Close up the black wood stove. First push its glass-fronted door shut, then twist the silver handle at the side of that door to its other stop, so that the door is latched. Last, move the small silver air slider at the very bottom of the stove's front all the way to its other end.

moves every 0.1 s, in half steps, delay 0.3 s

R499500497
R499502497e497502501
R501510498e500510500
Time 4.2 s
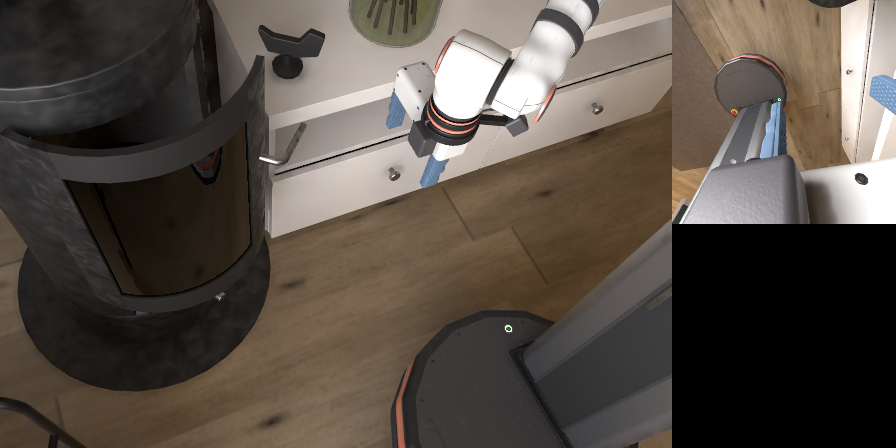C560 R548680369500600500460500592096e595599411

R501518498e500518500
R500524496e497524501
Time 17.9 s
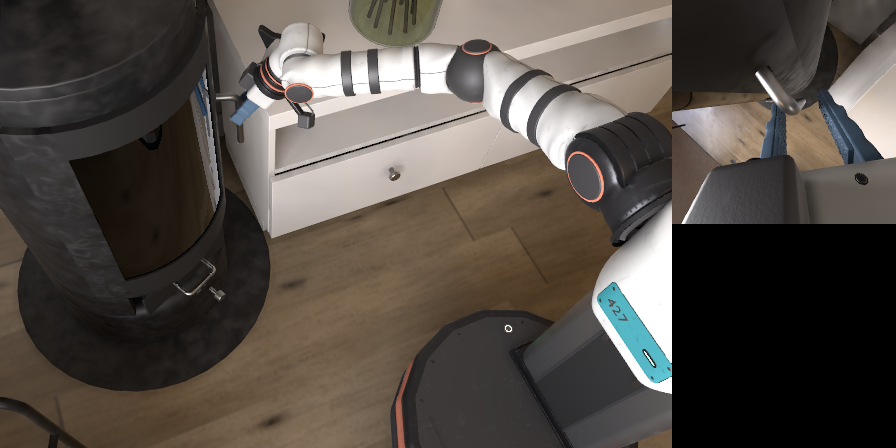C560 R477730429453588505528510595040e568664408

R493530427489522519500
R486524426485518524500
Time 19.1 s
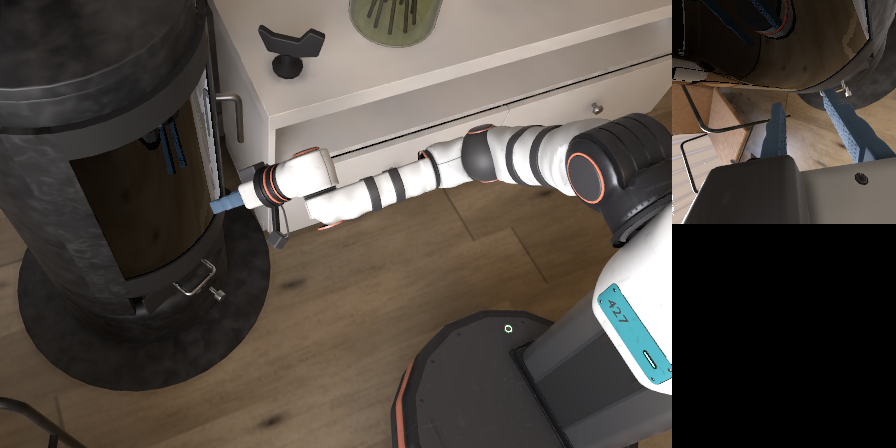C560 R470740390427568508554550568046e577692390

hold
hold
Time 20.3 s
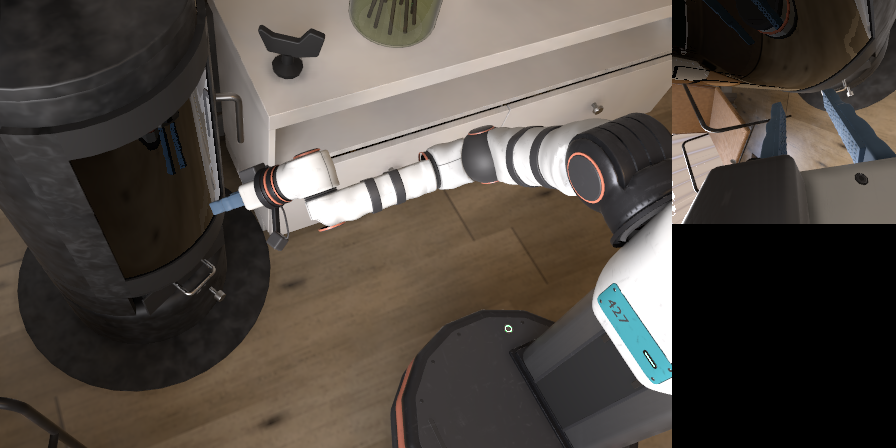C560 R470741389426567508553551568046e577693390

R501534498e500534500
R501538498e501540498
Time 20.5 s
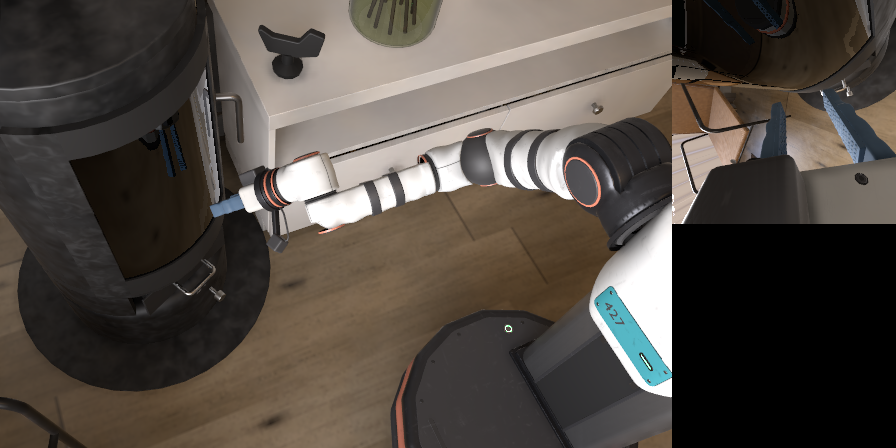C560 R470744389426567508553551568046e577696390

R501544498e499542497
R500548500e499546493
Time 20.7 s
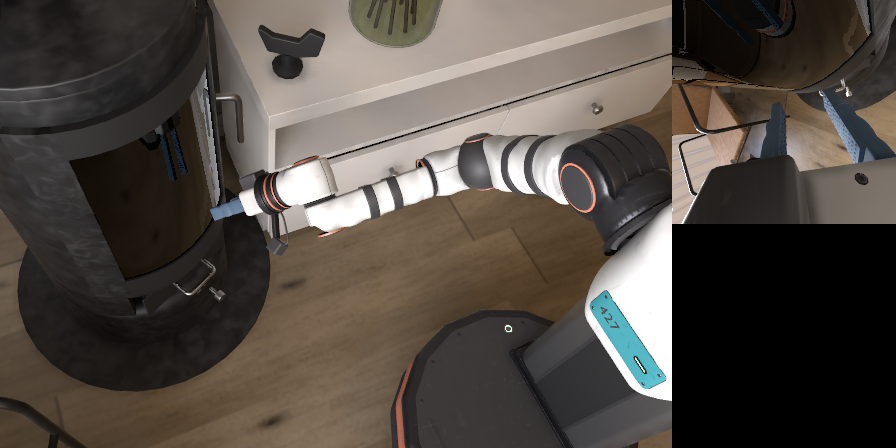C560 R470748389426567508553551568046e577700390

R502546501e500544496
R503542499e501542498
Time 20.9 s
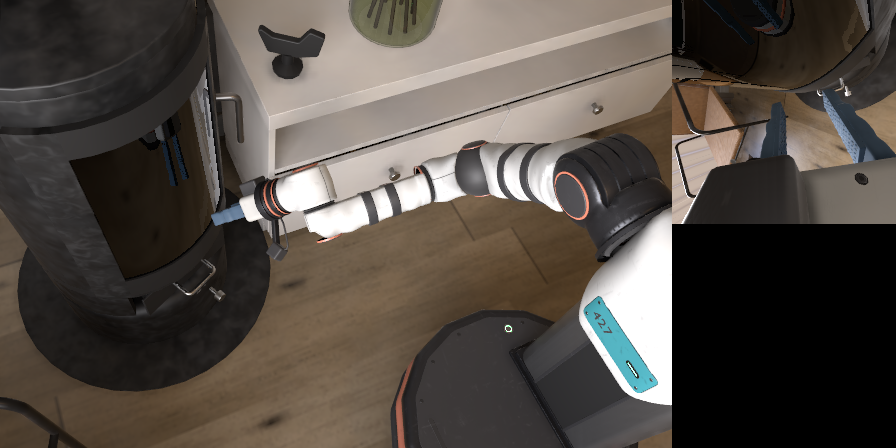C560 R470753389426567507553551568046e577704390

R501538498e500540500
R501536498e500540500
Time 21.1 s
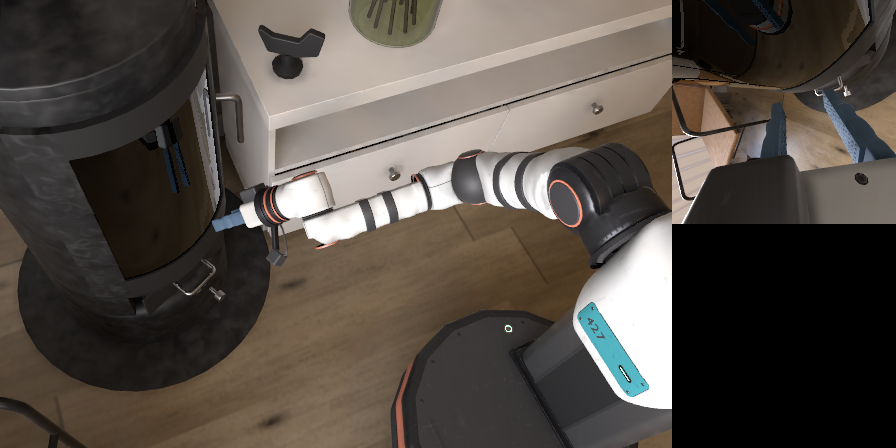C560 R470757389426567508553551568046e577707390

R501538498e500540500
R502540501e500542500
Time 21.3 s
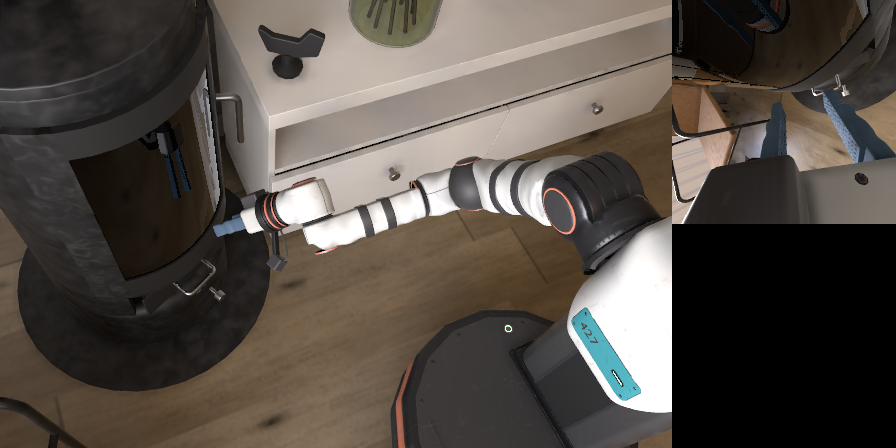C560 R470763389426567508553551568046e577714389

R500540500e500542500
R500542500e499542497
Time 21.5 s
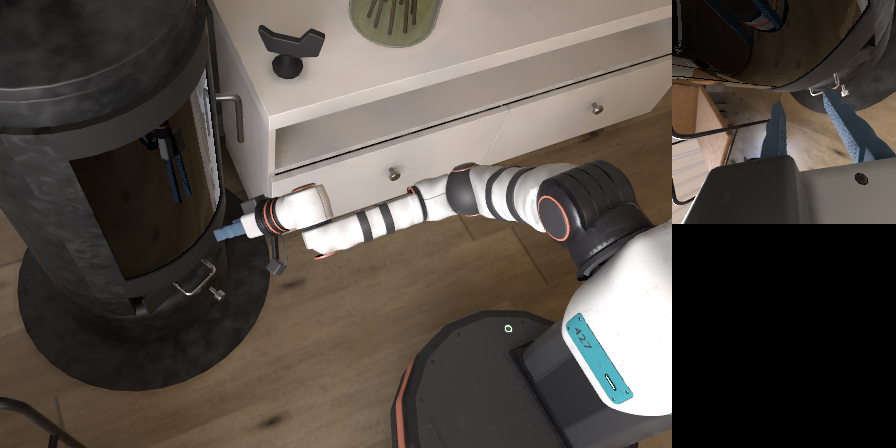C560 R470766389426567508553551568046e577716389

R501540498e501540498
R501536498e500538500
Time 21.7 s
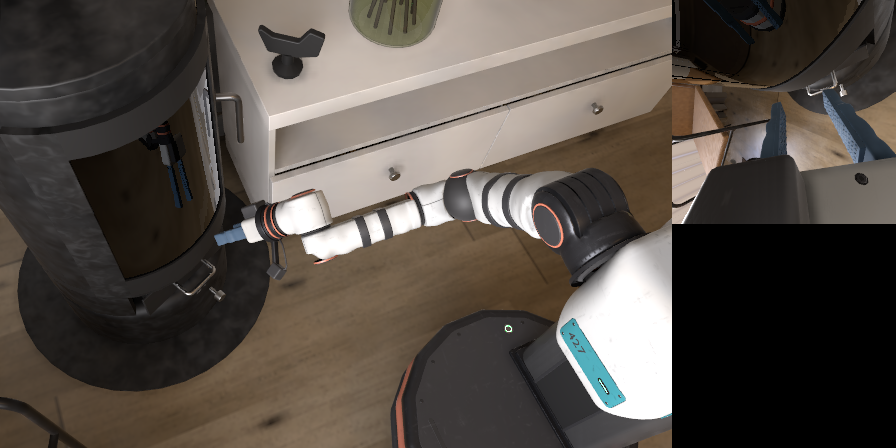C560 R470772389426567508553551568046e577723390

R503536499e500538500
R502536501e500538500
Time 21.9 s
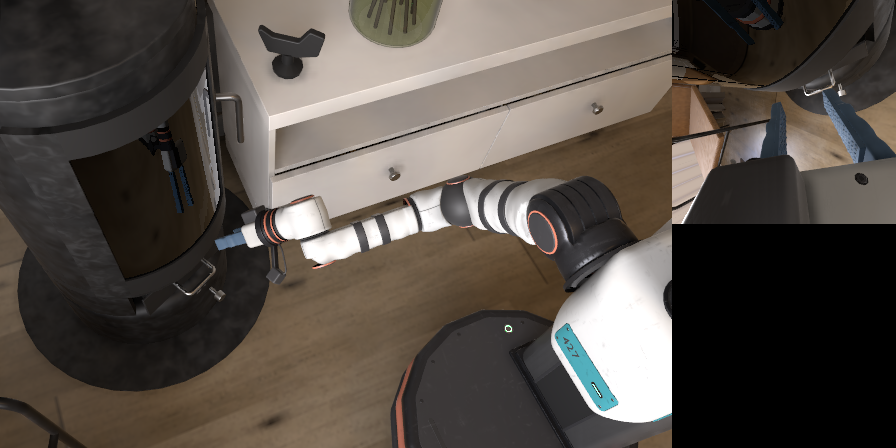C560 R470776389426567508553551568046e577728389

R500536500e500538500
R500536500e500540500
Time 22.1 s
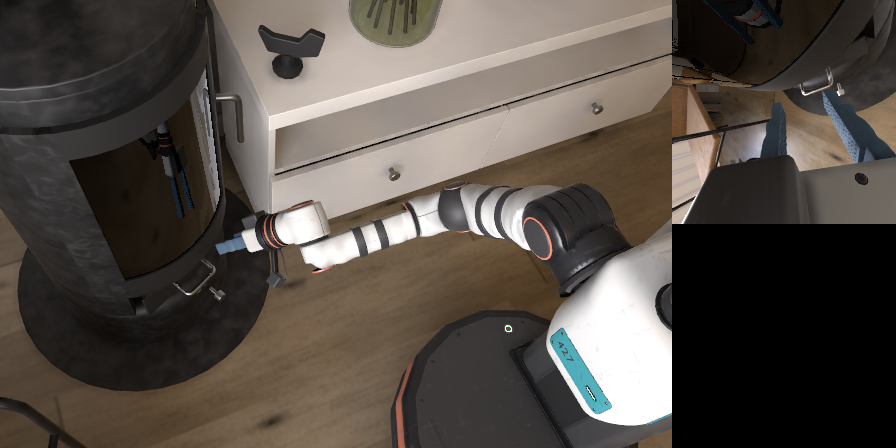C560 R470781389426567508553551568046e577732389

R501536498e500540500
R501538498e500540500
